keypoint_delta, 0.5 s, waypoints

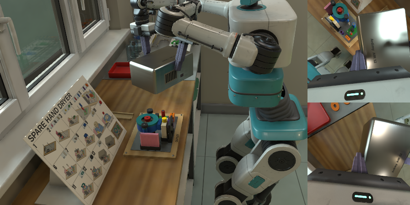R -70 554 1392, 6 100 -6, 70 -9 -71, 0. L 63 557 1262, -27 95 -16, -68 -8 73, 0. Base. Camera 764, -4 50 87, 100 8 0

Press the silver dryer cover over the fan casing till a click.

R501499499500501500507499493 L498499501497498503497499503 B500500518
